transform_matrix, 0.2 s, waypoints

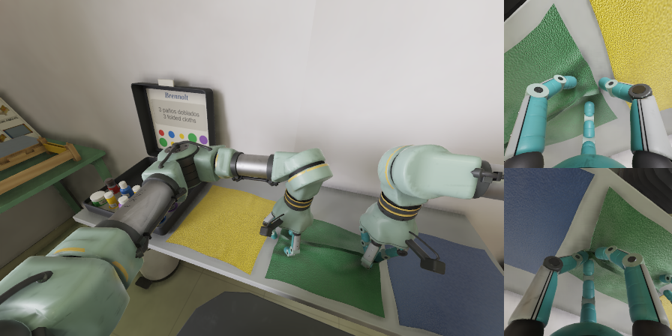R 424 -148 57, 0 -9 -100, -1 100 -9, 11, tips 0 -8 146, 18 11 146, -8 6 146. L 425 52 17, 1 8 -100, -1 100 8, 43, tips 0 27 146, 26 -14 147, -29 -14 147. Base. Head 20 36. Camera 108 29 476, 76 28 -59, 34 -94 0
right matrix: -1.000 -0.008 0.000 0.424 -0.008 0.996 -0.086 -0.148 0.001 -0.086 -0.996 0.057; gripper: 0.011; thumb: 0.000 -0.008 0.146; index: 0.018 0.011 0.146; middle: -0.008 0.006 0.146
left matrix: -1.000 -0.006 0.012 0.425 -0.005 0.996 0.085 0.052 -0.013 0.085 -0.996 0.017; gripper: 0.043; thumb: 0.000 0.027 0.146; index: 0.026 -0.014 0.147; middle: -0.029 -0.014 0.147
base: 0.000 0.000 0.000
head: 0.349 0.629

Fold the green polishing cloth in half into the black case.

right matrix: -1.000 -0.004 0.001 0.424 -0.004 0.996 -0.088 -0.148 -0.001 -0.088 -0.996 0.057; gripper: 0.009; index: 0.017 0.010 0.146; middle: -0.008 0.005 0.146
left matrix: -1.000 0.003 0.000 0.424 0.003 0.996 0.088 0.052 0.000 0.088 -0.996 0.015; gripper: 0.034; thumb: 0.000 0.023 0.146; index: 0.021 -0.012 0.147; middle: -0.024 -0.014 0.147
base: 0.000 -0.001 0.000
head: 0.341 0.629
